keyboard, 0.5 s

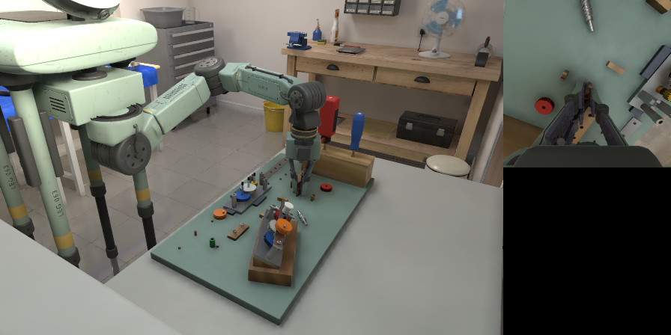R 132 496 823, 0 100 0, -100 0 6, 8. Base. Camera 1384, 0 47 88, 100 -1 0

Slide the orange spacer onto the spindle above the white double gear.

> a15 r62 s3 e7 x8
